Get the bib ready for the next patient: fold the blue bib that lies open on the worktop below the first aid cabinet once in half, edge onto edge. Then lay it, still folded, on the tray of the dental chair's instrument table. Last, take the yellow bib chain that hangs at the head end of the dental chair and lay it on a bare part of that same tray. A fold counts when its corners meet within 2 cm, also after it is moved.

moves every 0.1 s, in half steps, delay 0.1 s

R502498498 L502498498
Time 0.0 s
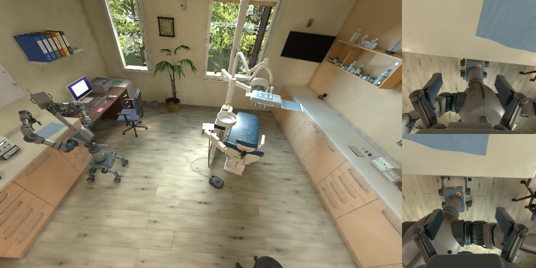C543 R028841659499600500497500600096e047826726 L002829588501600500497500600096e044812532

B501495498
B505483493
B509467488
B512455484
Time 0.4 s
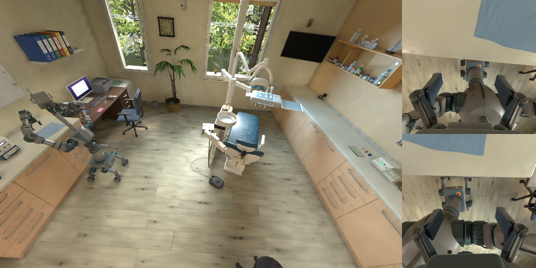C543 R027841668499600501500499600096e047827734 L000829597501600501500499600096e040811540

B513450482
B513453482
B510464486
B505481492
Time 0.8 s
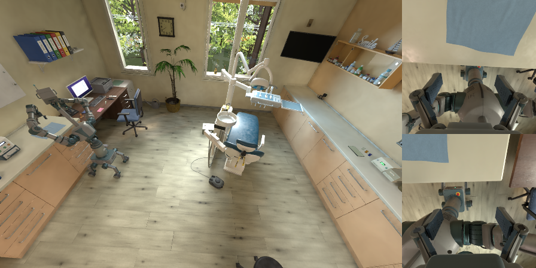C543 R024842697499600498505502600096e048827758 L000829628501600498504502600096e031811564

hold
hold
hold
hold
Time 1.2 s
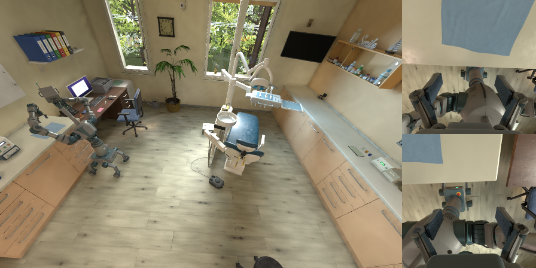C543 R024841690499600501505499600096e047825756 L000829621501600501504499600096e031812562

R501500514
hold
hold
L504496502
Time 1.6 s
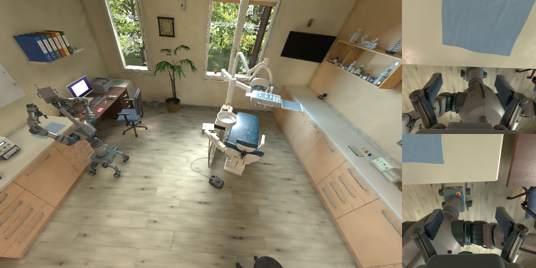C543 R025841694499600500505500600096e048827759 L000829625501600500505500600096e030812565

hold
hold
R485502491500510500460 L489506491500492500460 B500500500
R467506491500522500460 L477514490500482500460
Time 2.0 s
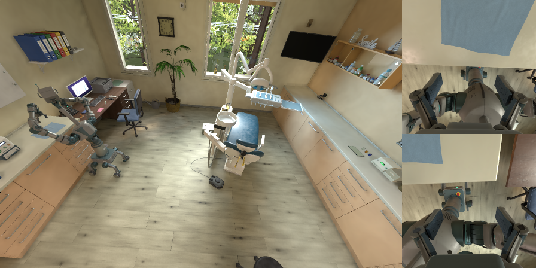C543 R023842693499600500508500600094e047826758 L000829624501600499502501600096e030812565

R451512491500530500460 L463520492500476500460
R445514489500534500460 L459522490500472502500
R443514488500536500467e478496480 L457524488500470502500
R443516488502538502500e480494478 L458524486500470502460
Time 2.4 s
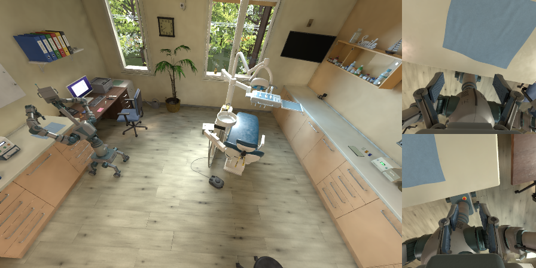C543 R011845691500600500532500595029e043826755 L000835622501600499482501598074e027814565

R441516488502538502500e478496478 L456524486500468502460
R440516486500538502500 L456524486502468502474
R440514486500538502500 L457524488502470500500
R441514488500538502500 L457524488500470500500e483512512
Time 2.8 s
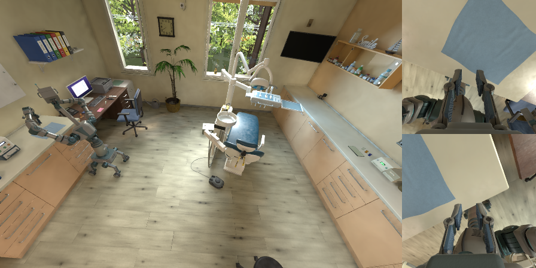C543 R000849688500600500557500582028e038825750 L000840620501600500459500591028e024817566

R441516488500538502500 L457526488500470502500e483510514
R441516488500538502500 L457524488500470502500
R440516486500538502500 L456524486500468502500
R438516486500538502500e470500463 L456524486500468502500
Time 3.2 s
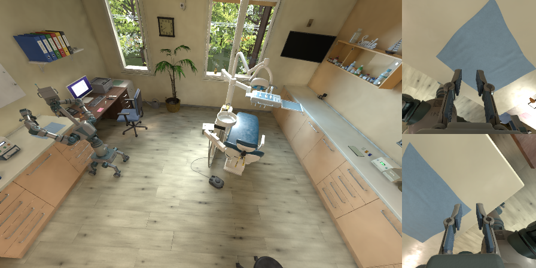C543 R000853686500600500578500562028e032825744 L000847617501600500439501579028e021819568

R441514488500538502500e470500461 L457524488500470502500
R441514488500538502500e468504461 L459524488500470502500
R441514488500538502500e466506457 L459524488500470502500
R441516488500538502500e465508455 L457524488500470502500
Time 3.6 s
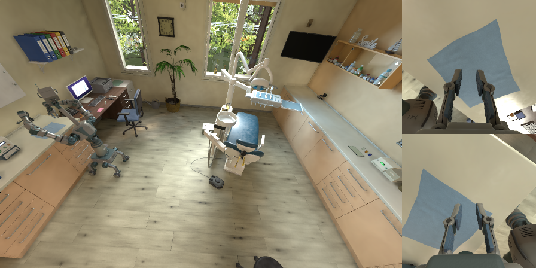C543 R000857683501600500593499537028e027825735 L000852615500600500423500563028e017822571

R441516488500538502500 L457526488500468500500
R441516488500538502500 L457526488500468500500
R441514488500538502500 L457526488500470502500
R441514488500538502500 L459524490500470502500
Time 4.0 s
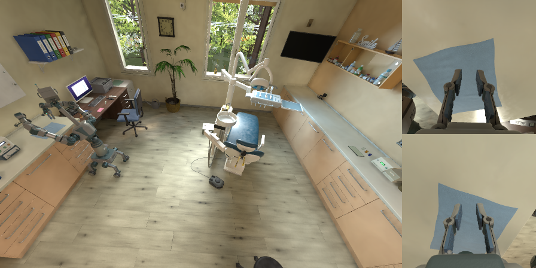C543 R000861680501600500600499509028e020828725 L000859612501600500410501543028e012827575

R445514487500536502500 L461522490500470502500
R449512489500534502500 L465520491500474502500
R459510490500528502500 L471516491500478502500
R471506493500520502500 L479512494500484502500
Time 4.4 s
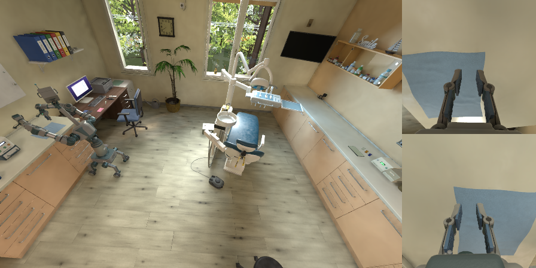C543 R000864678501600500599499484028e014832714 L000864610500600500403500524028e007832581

R486502497500510502500 L492506497500492500500
hold
hold
L506498499
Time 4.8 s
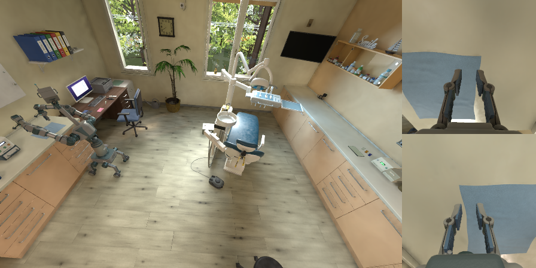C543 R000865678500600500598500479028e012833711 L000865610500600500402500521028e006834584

R504498500500500500500
R504498500
L508498499
L510496499
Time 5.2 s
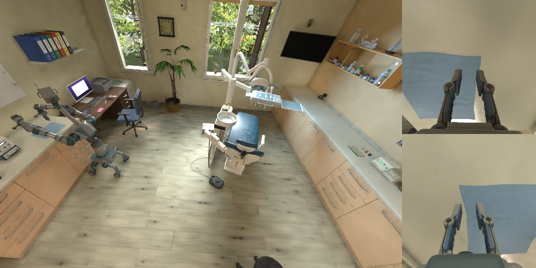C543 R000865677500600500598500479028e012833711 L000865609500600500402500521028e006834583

hold
hold
hold
R504504502 L504506502
R505522506 L500526504
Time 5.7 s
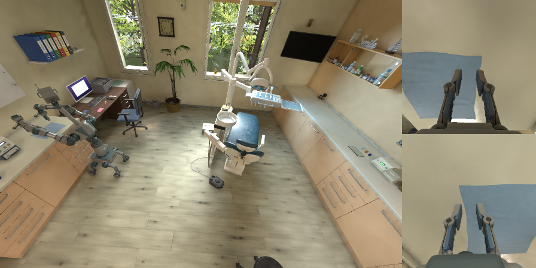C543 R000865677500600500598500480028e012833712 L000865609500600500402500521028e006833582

R503540510 L495546507498498502500
R501548512 L489556509
R501546510 L489556509
R503542510 L493548507
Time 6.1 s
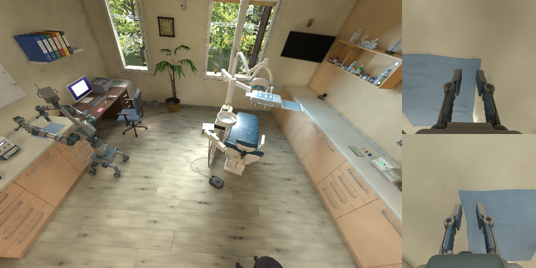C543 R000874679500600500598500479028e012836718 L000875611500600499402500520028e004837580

R505538508 L496542504
R504530504 L500532502
R504522500 L504524500
R502520500 L502518500
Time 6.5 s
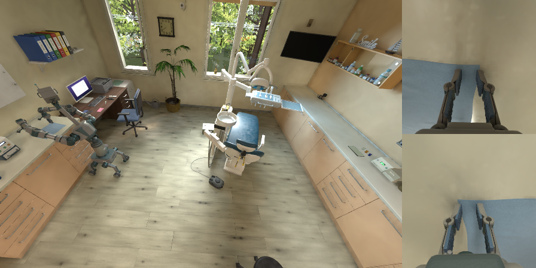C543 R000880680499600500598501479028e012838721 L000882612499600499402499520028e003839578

R498512500 L498514500500500500497
R498510500 L496510502500500498509
R498508500 L496508500
L498508500500500500497
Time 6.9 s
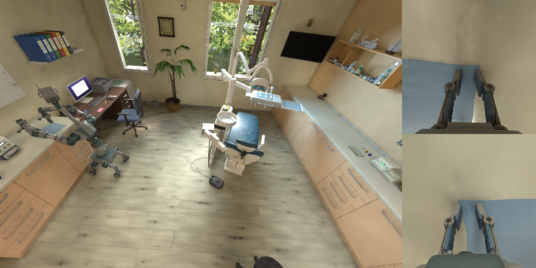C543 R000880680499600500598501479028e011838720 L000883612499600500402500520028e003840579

L500508500500500500509
hold
hold
hold
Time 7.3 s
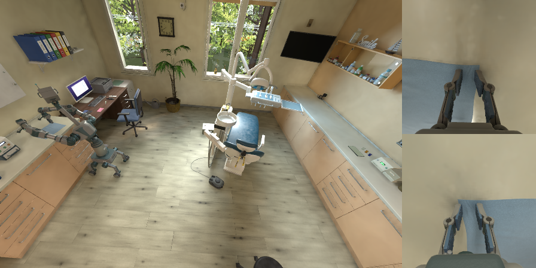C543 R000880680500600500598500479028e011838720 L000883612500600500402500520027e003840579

hold
R500508500500500500490 L500508500500500500490
R500506500500500500490 L500504500500500500490
R500504500500500500490 L500504500500502500490
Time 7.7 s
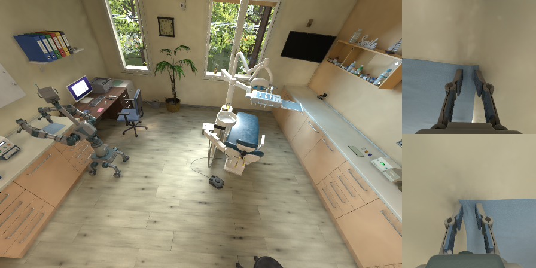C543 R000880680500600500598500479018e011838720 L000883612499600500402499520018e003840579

R500504500500500500491 L502504500500502500491
R502504500500500500492 L502502500500500500492
L500502500500500500495
hold
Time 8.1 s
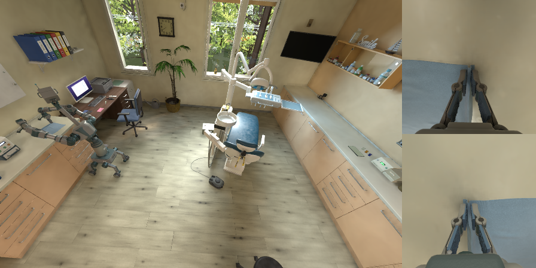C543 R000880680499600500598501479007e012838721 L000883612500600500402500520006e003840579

L502502500
hold
hold
L502504500
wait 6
R500504500
hold
hold
hold
hold
R502506500
hold
R500504500
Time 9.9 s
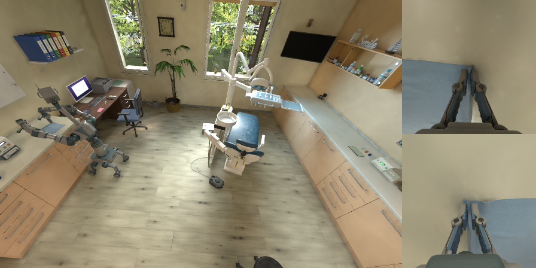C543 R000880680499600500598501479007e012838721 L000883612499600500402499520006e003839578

hold
hold
hold
hold
hold
L502502500
hold
L502504500
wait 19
R508482499502500504500 L510480497501500506500
R516458496503500510500 L518456496503500512500
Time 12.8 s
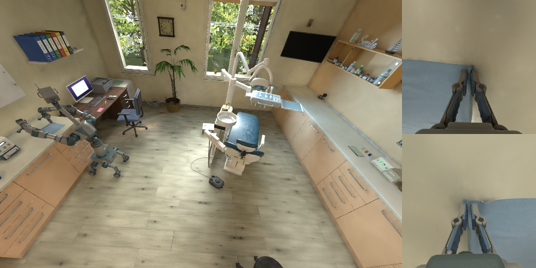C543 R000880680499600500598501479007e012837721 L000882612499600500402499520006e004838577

R533434493504500518500 L535432491506500516500
R553430489504500520500 L553428487506500518500
R565440486504500518500 L567438483504500520500
R571454483504500518500 L575454483504500518500e546478417
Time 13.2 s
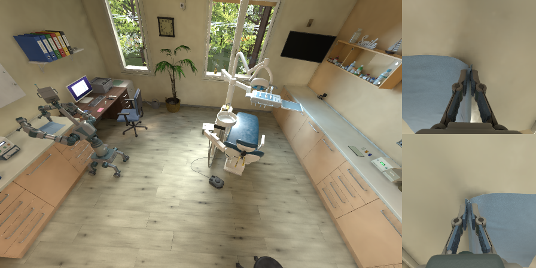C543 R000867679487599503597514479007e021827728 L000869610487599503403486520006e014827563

R577468482504500516500 L580468480506500516500e535506410
R580478480504500516500e524496538 L582478480506500516500e525528411
R578490480504500516500e510512537 L580492480504500516500e518538420
R569500485503500512500e505512530 L569500483503500514500e520532436
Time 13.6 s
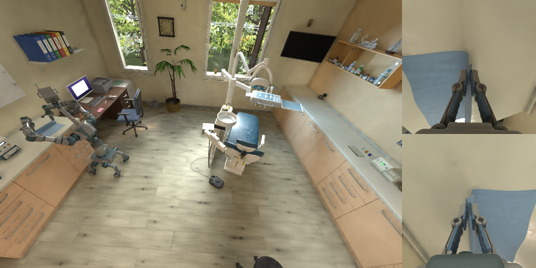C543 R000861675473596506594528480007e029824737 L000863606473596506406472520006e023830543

R543502492501500506500e499510514 L543502490
L516500496500500500500
hold
hold
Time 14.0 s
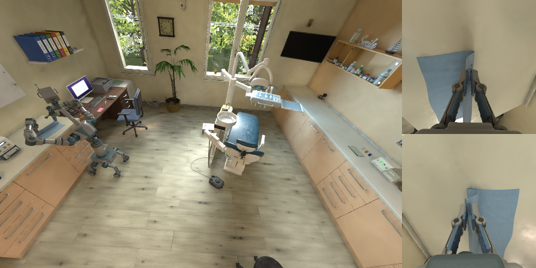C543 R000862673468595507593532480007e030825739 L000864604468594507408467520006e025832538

hold
hold
R504496502 L500498502
R504496502 L498496502
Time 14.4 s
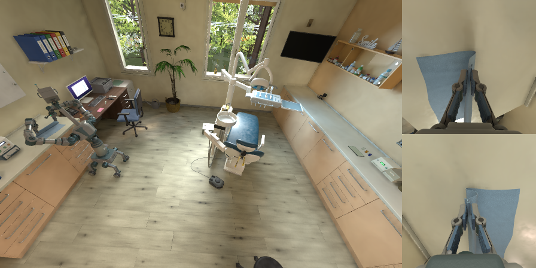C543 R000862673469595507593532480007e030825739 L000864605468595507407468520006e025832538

hold
hold
hold
hold
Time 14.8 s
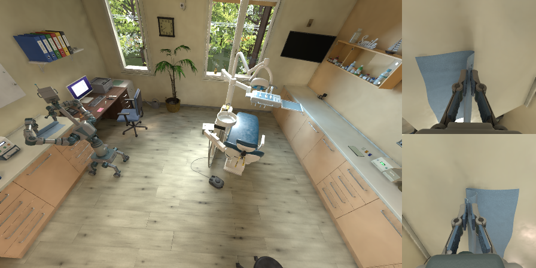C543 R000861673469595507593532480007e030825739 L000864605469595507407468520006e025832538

hold
hold
hold
R506498499500500502500 L506500499
R526504497503500506500 L528506497501500506500e498522480
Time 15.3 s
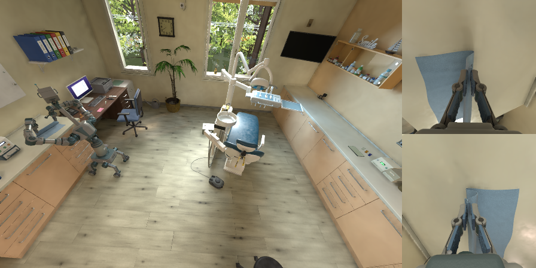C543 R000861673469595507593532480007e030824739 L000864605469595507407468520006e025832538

R546512494503500510500e498514516 L550512493501502510500e508530461
R555520491503500512500e496518518 L559522488503502512500e516532456
R553532491503500512500e491522515 L555534489503500510500e512538457
R543542492501500508500e483526512 L545544492503500508500e507540467
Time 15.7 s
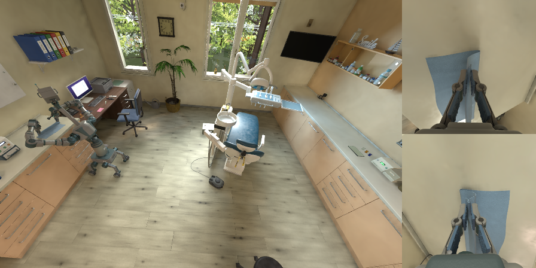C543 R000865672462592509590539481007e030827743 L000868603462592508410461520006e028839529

R534546495500500504500e483526508 L534548495
R522542498 L522544498500500502500
R514534499 L512534499
R508518499 L506518499
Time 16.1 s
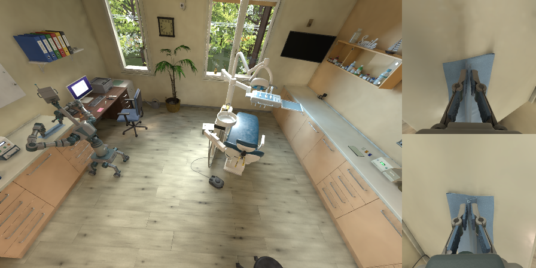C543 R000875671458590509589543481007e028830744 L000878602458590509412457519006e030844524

R504504502500500500500
hold
hold
hold
hold
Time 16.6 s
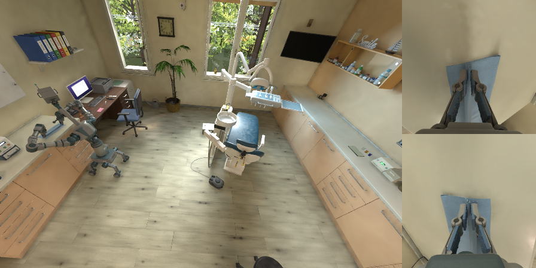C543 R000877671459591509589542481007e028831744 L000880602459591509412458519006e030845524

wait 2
R498496502495500486540 L500494502497500486540
R496494502491500473540 L498492502493500471540
R494494505491500467540 L496494504491500465540
R496494502493500467540 L498496504491500467540
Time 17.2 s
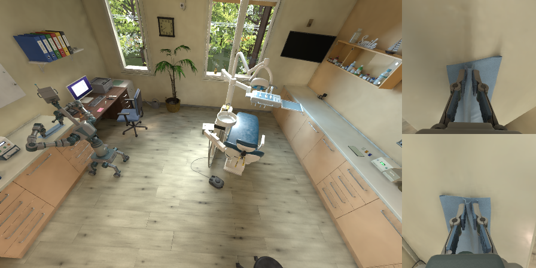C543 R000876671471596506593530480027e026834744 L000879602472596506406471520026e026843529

R500496502493500467524 L502496502493500467525
R504500500493500467500 L504500502493500467500e471492537
R510502499493502467500 L510502499493500467500
R520502498493502469500 L520502498493500471500
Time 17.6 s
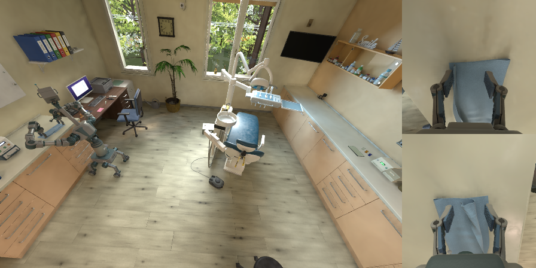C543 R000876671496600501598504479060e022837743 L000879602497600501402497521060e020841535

R535500493496500480500e496506500 L534500495494500482500
R547498491 L547498489
R555496489500500500500 L557496486
R555494489 L557494486
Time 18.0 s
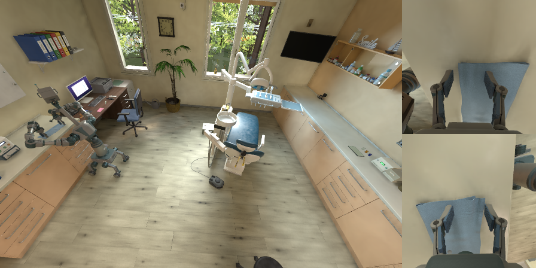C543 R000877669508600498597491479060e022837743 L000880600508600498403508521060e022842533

R545482490500500502500 L545484490
R531470493500500504500 L532470495500500502500
R508462499501500506500 L510460501503500506500e509482505
R482460506501500506500 L484458506503500506500
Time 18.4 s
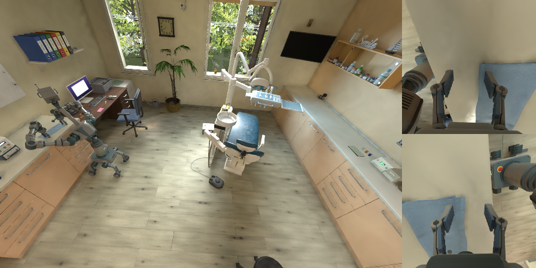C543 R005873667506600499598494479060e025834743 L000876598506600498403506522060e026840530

R463468510503500506500 L463466510501500506500
R453476513503500506500e495496488 L453476513501500506500
R455480512501500506500e495498490 L457480512501500506500
R463482512501500506500 L465482509501500506500
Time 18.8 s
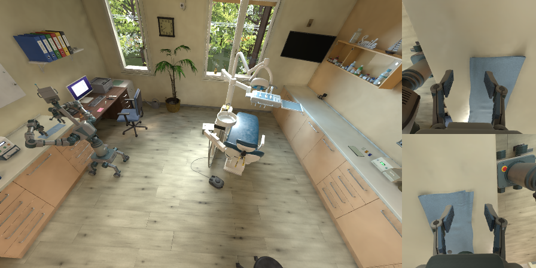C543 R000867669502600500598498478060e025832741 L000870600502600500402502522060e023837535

R480490506 L480488506
hold
L502498502
hold
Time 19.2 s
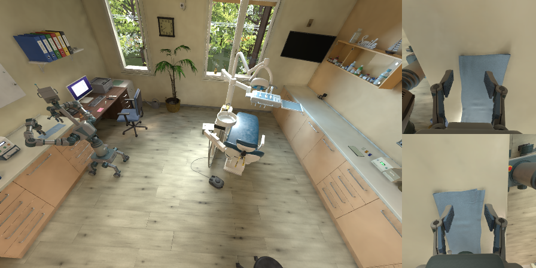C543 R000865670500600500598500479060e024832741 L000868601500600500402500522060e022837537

R502496502
hold
R504500502501500506486
R506504501504500516500
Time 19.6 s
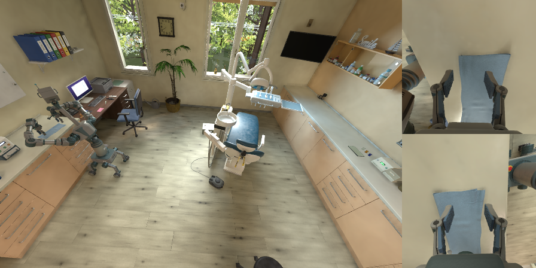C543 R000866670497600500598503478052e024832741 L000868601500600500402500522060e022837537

R510508503506498523500
R512512503507498529500
R513514505507498531500
R513514505507498533500
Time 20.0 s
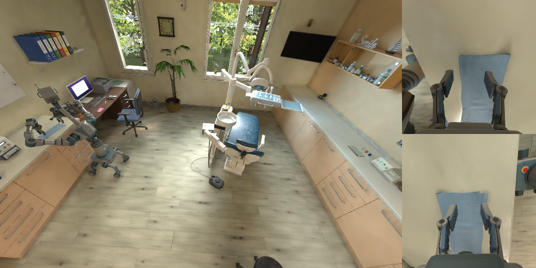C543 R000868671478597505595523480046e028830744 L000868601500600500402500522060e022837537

R514514503505498532500e519488510
R512512503505498530500
R511508505507500525500
R508506503506500520500e496504500
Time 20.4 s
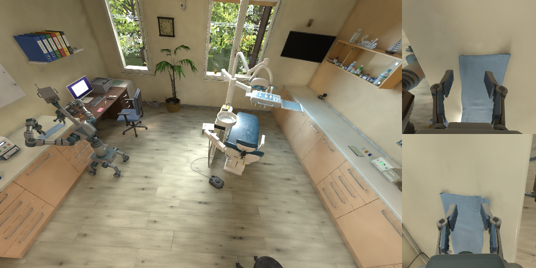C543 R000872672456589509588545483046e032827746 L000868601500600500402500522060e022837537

R506504501503498514500e490512503
hold
hold
hold
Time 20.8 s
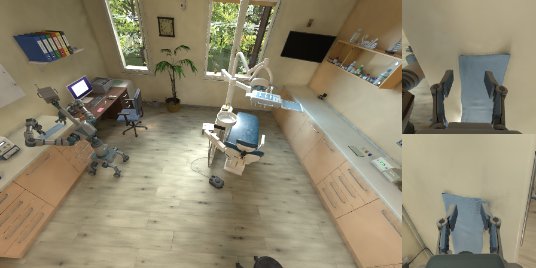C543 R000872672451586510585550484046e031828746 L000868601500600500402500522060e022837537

hold
R502500498500502500500
R502506496
R502510496498502500500
R502512500
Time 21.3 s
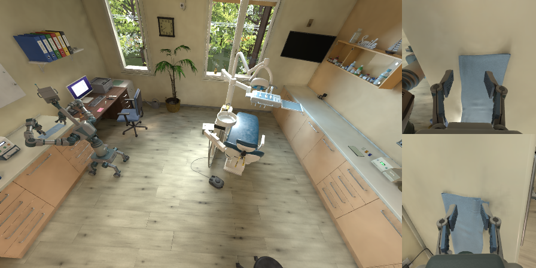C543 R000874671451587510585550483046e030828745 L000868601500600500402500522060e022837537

R502510502500500500500
hold
R502500500
R502500500
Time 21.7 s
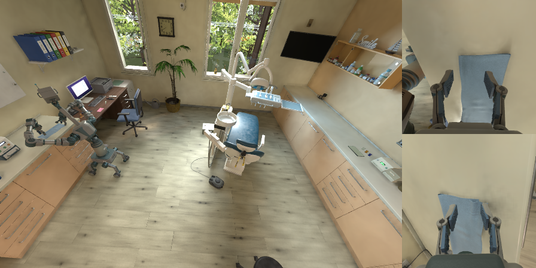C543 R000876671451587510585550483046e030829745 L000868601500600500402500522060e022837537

hold
R502500502
hold
hold
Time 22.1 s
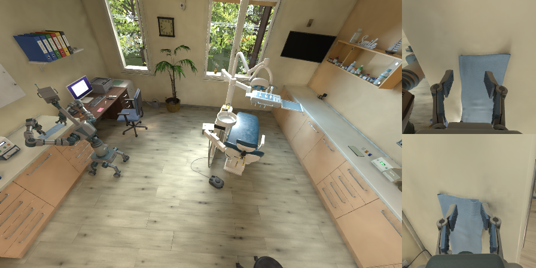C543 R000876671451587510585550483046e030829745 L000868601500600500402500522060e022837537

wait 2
R502498500
R502500500
hold
R502500502
hold
